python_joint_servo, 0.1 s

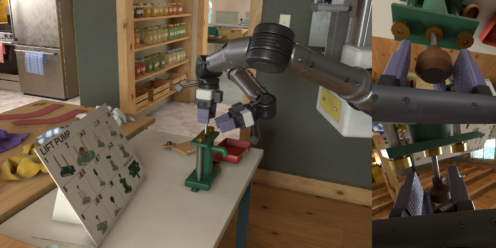R joints 94 12 -114 127 11 -92 113, 463 44 199, 90 26 -34, -28 96 0, 36. L joints 114 20 -117 98 111 -71 -130, 515 60 232, 1 0 -100, -33 -94 -1, 58. Torso joints 299. Base. Camera 534 1226 617, 4 -94 -33, -100 -5 3
right.servo_j([1.639, 0.215, -1.989, 2.216, 0.192, -1.600, 1.967])
right.gripper.move(0.036)
left.servo_j([1.996, 0.356, -2.037, 1.715, 1.935, -1.232, -2.273])
left.gripper.move(0.058)
torso.move(0.299)
base.move(0.000, 0.000, 0.000)

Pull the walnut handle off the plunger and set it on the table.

left.servo_j([1.996, 0.356, -2.035, 1.712, 1.936, -1.235, -2.276])
left.gripper.move(0.018)
